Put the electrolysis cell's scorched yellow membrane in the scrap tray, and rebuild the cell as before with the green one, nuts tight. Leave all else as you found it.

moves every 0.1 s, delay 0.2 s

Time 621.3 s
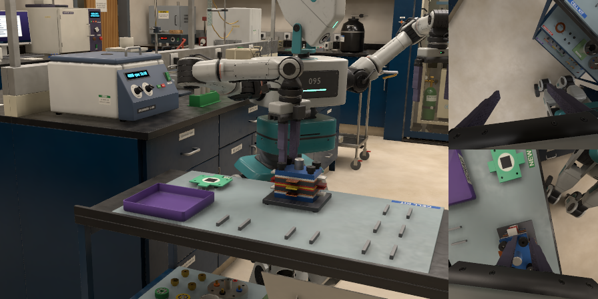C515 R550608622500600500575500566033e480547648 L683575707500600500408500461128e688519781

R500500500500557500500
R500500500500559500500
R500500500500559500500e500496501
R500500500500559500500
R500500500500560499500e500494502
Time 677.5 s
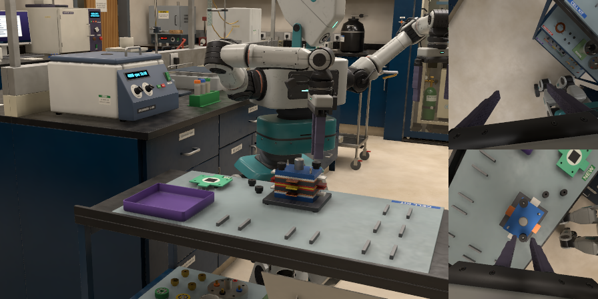C515 R569601613500600500501500600037e501535644 L683575707500600500408500461128e688519781

hold
hold
R500509500
R499517499
R499518499
R500514500
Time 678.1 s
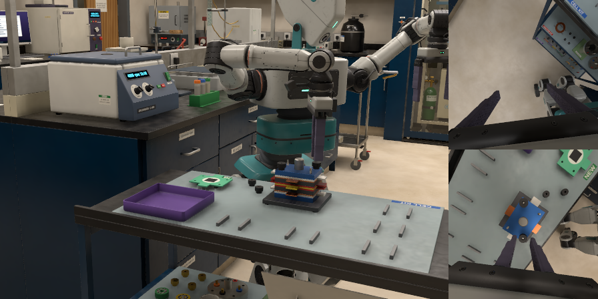C515 R569604613500600500501500600037e501535644 L683575707500600500408500461128e688519781

R501508501
R500502500
hold
R500500500500501500477
hold
hold
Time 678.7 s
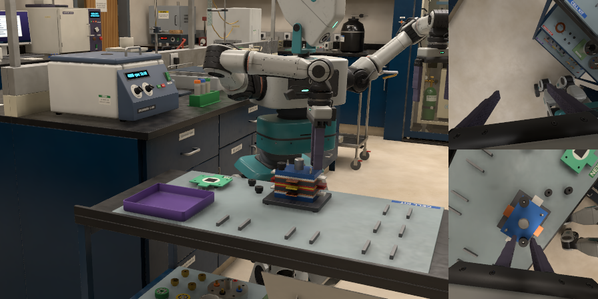C515 R569609612500600500501500600037e500538643 L683575707500600500408500461128e688519781

hold
hold
hold
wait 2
R500500500500475500500
R500499500499450500500
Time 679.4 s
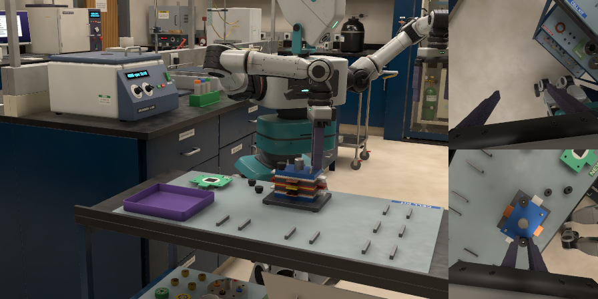C515 R569609612500600500502500600022e500538643 L683575707500600500408500461128e688519781

R500499500499441500500
R500499500500440500500
R500499500500440500500e500504499
R500499500500440500500
R500499500500440500500
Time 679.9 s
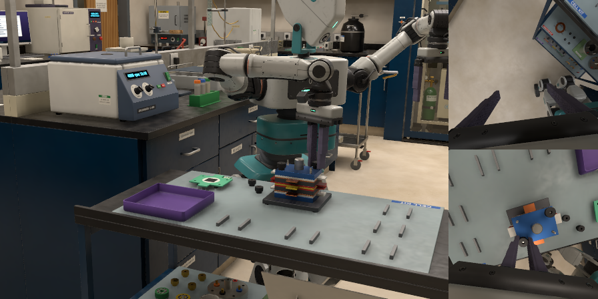C515 R569609612500600500428500570022e500541642 L683575707500600500408500461128e688519781

R500499500500440500500
R500499500500441500500
R500499500500441500500e498503500
R500499500500440500500
R500499500500440500500
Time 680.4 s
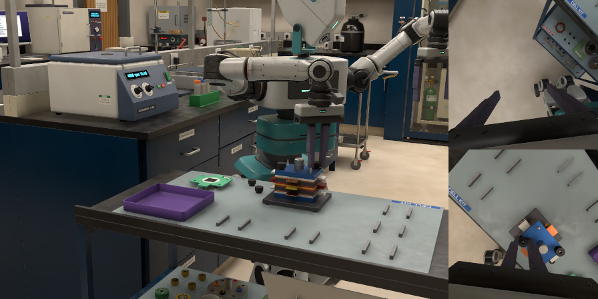C515 R569609612500600500406500466022e500544641 L683575707500600500408500461128e688519781

R500499500500441500500
R500499500500441500500
R500499500500441500500e499502500
R500499500500440500500
R500499500500440500500
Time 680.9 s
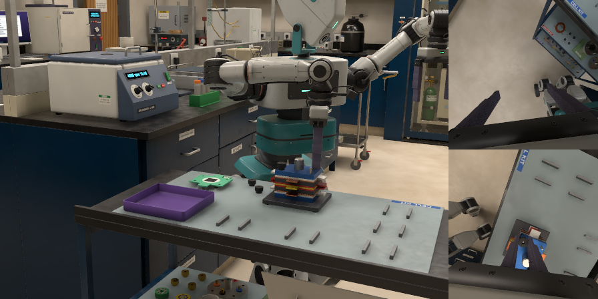C515 R569609612500600500490500400022e500547640 L683575707500600500408500461128e688519781

R500499500500441500500
R500499500500441500500e499502500
R500499500500441500500
R500499500500440500500
R500499500500440500500
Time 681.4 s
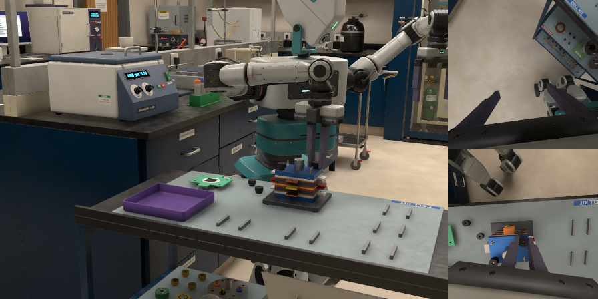C515 R569609612500600500585500448022e500549640 L683575707500600500408500461128e688519781

R500499500500441500500
R500499500500445500511e500500500
R500499500500465500500
hold
hold
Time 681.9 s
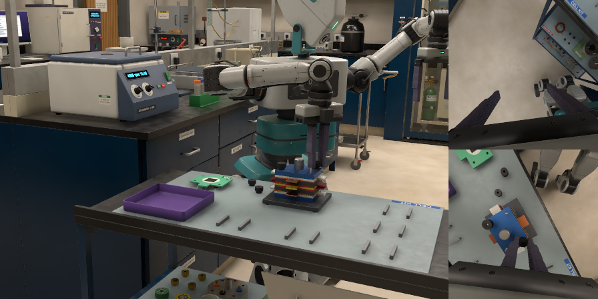C515 R569609612500600500585500552022e500551640 L683575707500600500408500461128e688519781

hold
hold
R500501500500504500500
R500501500500525500500
R499500500500547500500
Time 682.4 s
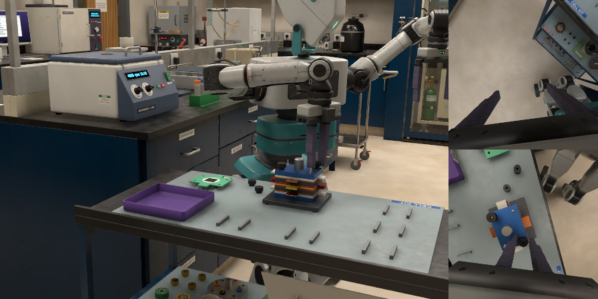C515 R569608612500600500579500561033e500551640 L683575707500600500408500461128e688519781

R500500500500557500500
R500500500500559500500
R500500500500559500500e500494501
R500500500500559499500
R501500500500559499500
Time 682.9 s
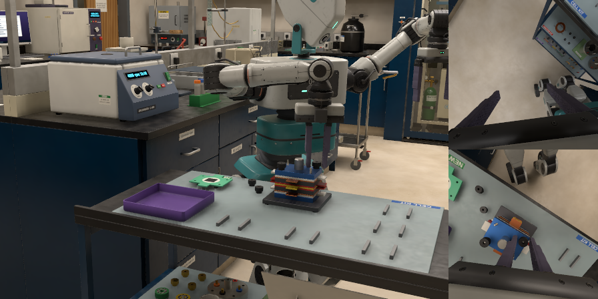C515 R569608612500600500599500485033e500550640 L683575707500600500408500461128e688519781

R500500501500560500500
R500500500500560500500e499493502
R500500500500559500500
R500499500500559499500
R500500500500559499500
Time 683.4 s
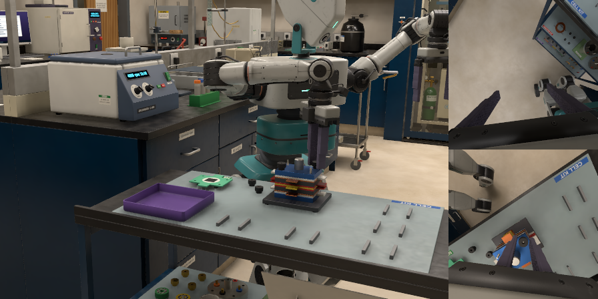C515 R569609612500600500529500404033e500547640 L683575707500600500408500461128e688519781

R500500500500559500500
R500500500500559500500e500493502
R500500500500559500500
R500500500500560500500
R500500500500560500500
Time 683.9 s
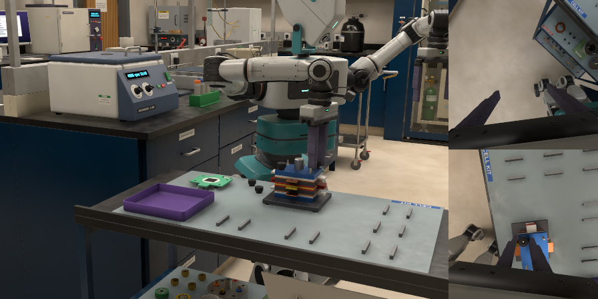C515 R569609612500600500427500432033e499545641 L683575707500600500408500461128e688519781

R500500500500559500500
R500500500500559500500e499492503
R500500500500559500500
R500499500500559500500
R500500500500559500500
